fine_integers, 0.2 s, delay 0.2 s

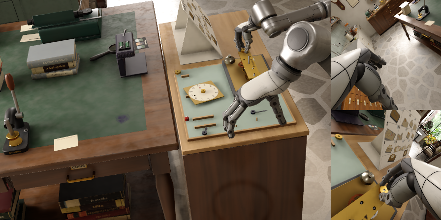R 471 -648 97, 0 0 -100, 41 -91 0, 14, tips 16 36 134, 27 65 135, 7 66 135, -11 47 60. L 634 235 435, 0 0 -100, -100 0 0, 104, tips 9 10 133, 25 -112 135, 6 -113 135, -11 -113 131. Base. Camera 837 1111 1172, 0 -80 -60, -99 10 -13
47075,-64801,9746,-30675,-6660,-43,1369,1614,3563,13364,2713,6519,13532,683,6583,13519,-1066,4708,6005,63384,23546,43452,22197,-22216,-54,10370,876,997,13307,2488,-11245,13485,649,-11258,13531,-1132,-11326,13128,0,0,0

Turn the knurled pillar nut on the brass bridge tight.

47034,-64805,9796,-30748,-6398,58,951,1613,3456,13362,2706,6633,13534,765,6586,13520,-1064,4637,6036,63335,23571,43488,22188,-22210,-24,10370,876,997,13307,2488,-11245,13485,649,-11257,13531,-1133,-11326,13128,0,1,2
